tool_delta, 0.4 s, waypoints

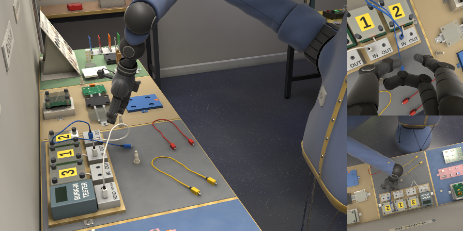R -217 598 1283, -31 93 18, 20 -12 97, 0, tips 0 -17 170, 15 31 178, -15 -25 119. Base. Camera 720, -2 42 91, 100 4 0

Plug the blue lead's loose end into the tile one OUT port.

R468492520469452486500t500500500i500500500m500500499 B500500500
